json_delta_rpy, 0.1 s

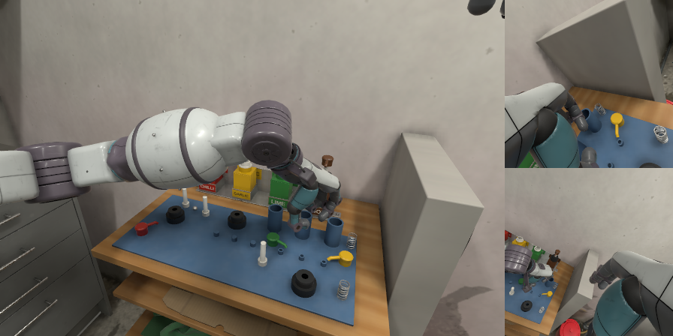R 521 -330 509, 0 0 -100, 100 0 0, 119, tips 21 -14 152, 30 130 154, 6 130 155. L 741 -177 105, 1 0 -100, -88 48 -1, 17, tips 24 -32 133, 25 -84 136, 9 -55 92. Camera 255 -270 472, 80 40 -44, 46 -89 2

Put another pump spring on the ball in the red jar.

{"left": {"position": {"x": -12.5, "y": -18.2, "z": -6.5}, "rotation": {"roll": 0.0, "pitch": -0.1, "yaw": -0.5}, "grip": 0.15}}
